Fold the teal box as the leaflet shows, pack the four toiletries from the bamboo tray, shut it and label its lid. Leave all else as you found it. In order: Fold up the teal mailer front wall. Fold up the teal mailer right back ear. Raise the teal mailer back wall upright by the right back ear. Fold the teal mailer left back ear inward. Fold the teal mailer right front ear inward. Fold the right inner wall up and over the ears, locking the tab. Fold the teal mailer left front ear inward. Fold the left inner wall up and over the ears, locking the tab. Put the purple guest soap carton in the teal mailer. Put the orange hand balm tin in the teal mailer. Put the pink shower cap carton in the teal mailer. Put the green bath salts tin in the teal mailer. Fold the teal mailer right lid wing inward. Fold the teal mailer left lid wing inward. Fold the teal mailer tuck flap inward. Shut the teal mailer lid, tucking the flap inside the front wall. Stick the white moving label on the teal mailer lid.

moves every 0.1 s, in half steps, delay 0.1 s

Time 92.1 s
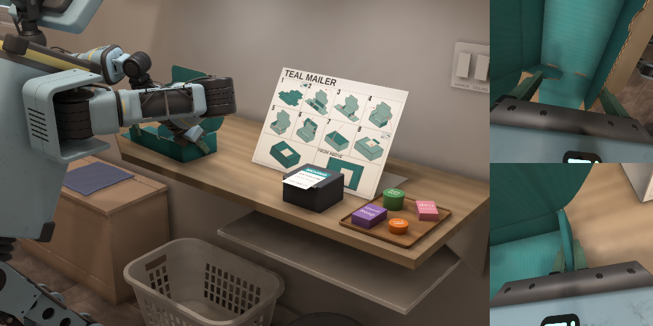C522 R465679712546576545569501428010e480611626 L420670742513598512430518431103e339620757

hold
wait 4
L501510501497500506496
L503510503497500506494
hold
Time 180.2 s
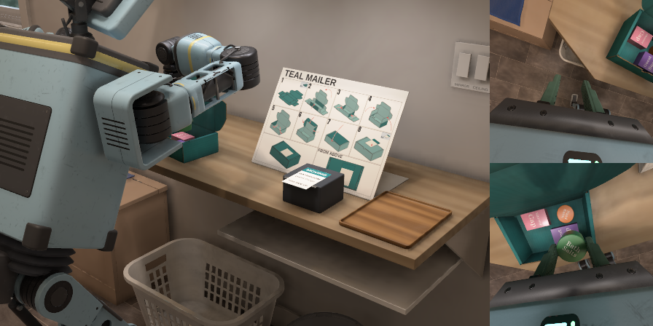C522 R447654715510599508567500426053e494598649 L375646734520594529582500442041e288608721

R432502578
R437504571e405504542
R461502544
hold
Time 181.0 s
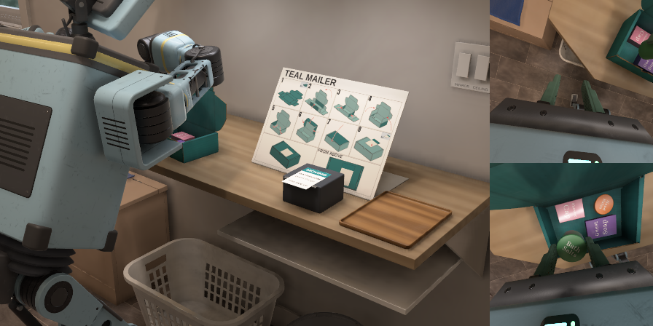C522 R432655731510599509567500426053e470600662 L375646734520594529582500442041e288608720

R503538499
R506570501503500499500
R504572500
R500554500
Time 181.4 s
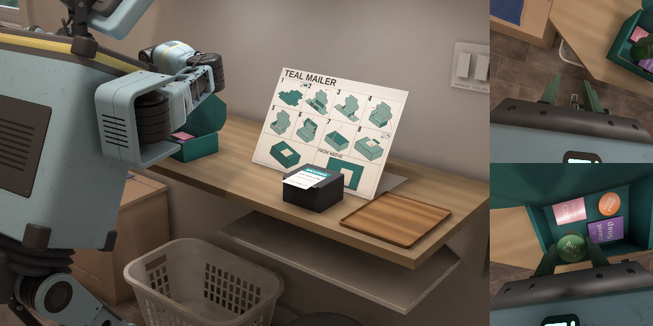C522 R433665731510599510567501426053e471605662 L375646734520594528582500442041e288608720

R500536500
R500526500e497508501
R500520500
R500516500500500500509
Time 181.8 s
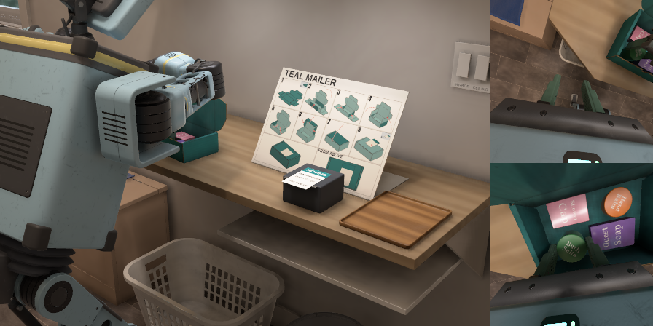C522 R433673731510599510567501426053e471610662 L375646734520594529582500442041e288608720

R501512498
hold
hold
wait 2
R498460499 L514502504501516498503
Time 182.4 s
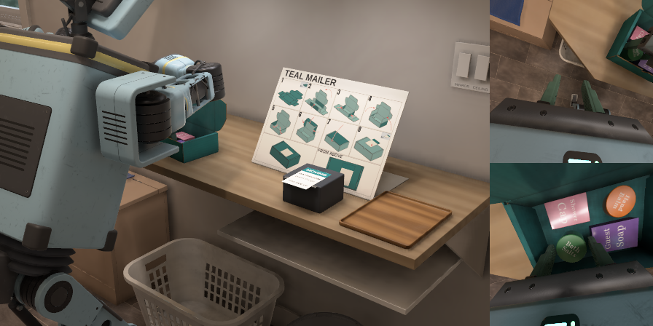C522 R433675731510599510567501426062e471611662 L375646734520594529582500442041e288608720

R498426496 L527506510500530496505
R501436494500498500500 L531506510500534496500
R504466490500496500496 L531508510500536496503
R511482486502488501500e529482488 L530508512500536496500
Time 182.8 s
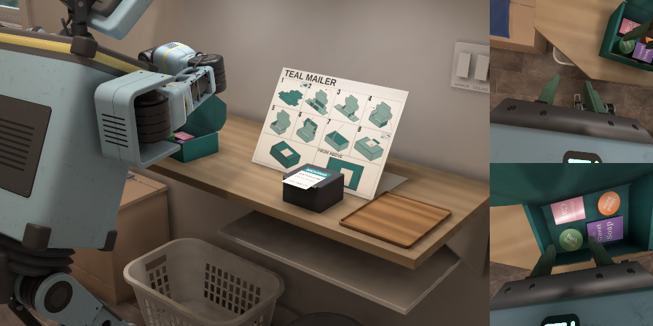C522 R432663730510599510568501427062e472605662 L380647736528593524568499426048e289609721

R517488477504478500493 L531506510500536496500
R525490468506470499500 L531506510500534496500
R528492463507466500494 L531506510500534496505
R530494460507466500500 L531508510502536497500
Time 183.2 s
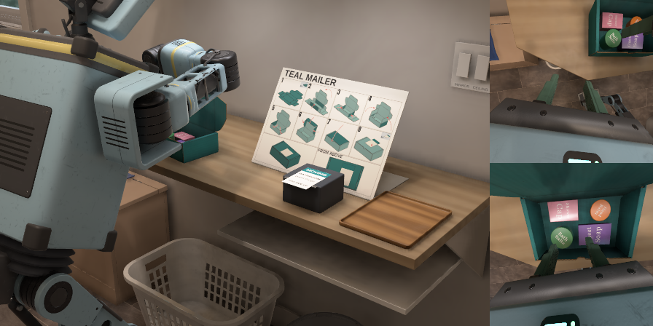C522 R437660724508598516580503440047e481602658 L387649739536592515545497411053e291611723

R531494458507464500495 L531506510500536496503
R531494458506464499500 L530506512500534496500
R531496458506464499494 L531508510500534496503
R531494458507464500500e553494453 L529508511499534497500
